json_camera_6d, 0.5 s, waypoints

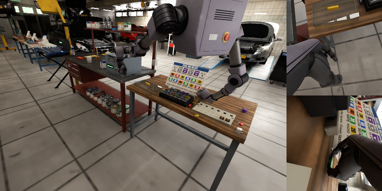R 604 19 1371, 62 43 66, -40 -55 73, 16, tips 14 26 124, 23 71 126, 5 44 74, -11 40 66, -27 38 59. L -192 -180 1242, -14 98 -13, -34 -17 -92, 24, tips 15 -20 124, 23 -73 125, 5 -44 74, -11 -40 66, -27 -38 59. Base. Camera 631, 4 -89 -46
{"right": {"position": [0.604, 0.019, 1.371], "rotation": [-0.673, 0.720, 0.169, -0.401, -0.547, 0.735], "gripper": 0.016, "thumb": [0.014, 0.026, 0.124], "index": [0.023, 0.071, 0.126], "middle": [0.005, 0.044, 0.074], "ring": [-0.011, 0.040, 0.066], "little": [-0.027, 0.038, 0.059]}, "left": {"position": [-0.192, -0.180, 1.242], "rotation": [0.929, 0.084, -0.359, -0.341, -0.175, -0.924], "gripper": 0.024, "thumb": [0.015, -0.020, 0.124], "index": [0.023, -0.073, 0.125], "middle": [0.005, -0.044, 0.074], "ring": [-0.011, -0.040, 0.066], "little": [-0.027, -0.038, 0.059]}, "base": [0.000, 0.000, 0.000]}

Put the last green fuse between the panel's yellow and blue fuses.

{"right": {"position": [0.605, 0.023, 1.371], "rotation": [-0.672, 0.721, 0.166, -0.401, -0.543, 0.738], "gripper": 0.000, "thumb": [0.018, 0.054, 0.115], "index": [0.020, 0.041, 0.115], "middle": [0.005, 0.044, 0.069], "ring": [-0.011, 0.040, 0.061], "little": [-0.027, 0.038, 0.056]}, "left": {"position": [-0.192, -0.180, 1.242], "rotation": [0.929, 0.084, -0.359, -0.341, -0.175, -0.924], "gripper": 0.024, "thumb": [0.014, -0.019, 0.124], "index": [0.023, -0.073, 0.125], "middle": [0.005, -0.044, 0.075], "ring": [-0.011, -0.040, 0.067], "little": [-0.027, -0.038, 0.059]}, "base": [0.000, 0.000, 0.000]}
